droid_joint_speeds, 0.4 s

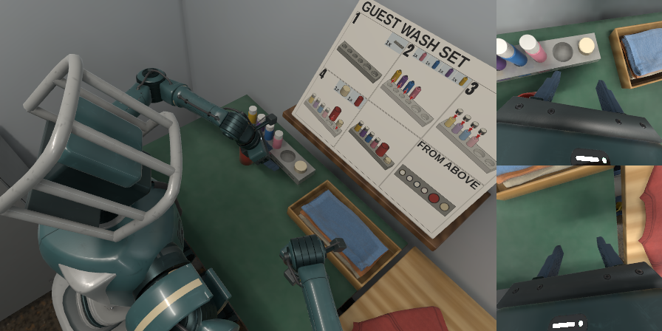R joints 112 78 -108 140 -92 84 -119, 328 -275 121, 17 0 -99, 0 -100 0, 64. L joints 80 36 -84 112 55 -71 54, 512 58 104, 52 -24 -82, -42 -91 0, 68. Torso joints 279. Base. Camera 41 -383 939, 38 45 -81, 79 -61 4

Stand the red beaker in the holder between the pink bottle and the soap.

[0.00, 0.00, 0.00, 0.00, 0.00, 0.00, 0.00, 0.42, 0.06, 0.28, 0.06, 0.03, 0.53, 0.12, -0.78, 0.38, 0.000, 0.000, 0.000, 0.000]
